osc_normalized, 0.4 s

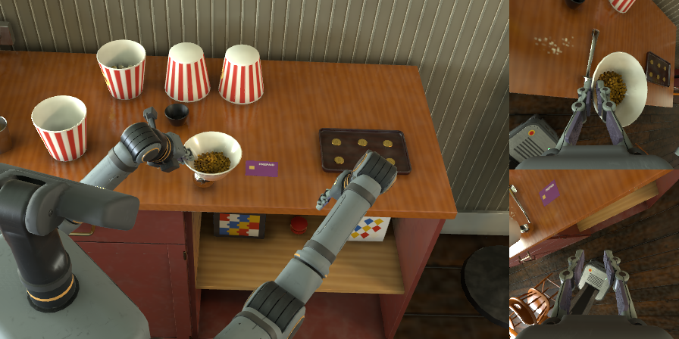R 669 -31 1058, 11 39 -91, 34 -88 -34, 35. L 543 316 1043, 62 17 -77, 72 -51 47, 7. Camera -90 -485 2125, 50 45 -74, 71 -70 4

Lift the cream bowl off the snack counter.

[-0.002, 0.307, 0.133, 0.198, -0.090, 0.165, 0.33, 0.163, -0.285, 0.046, -0.006, 0.000, -0.412, 1.00]
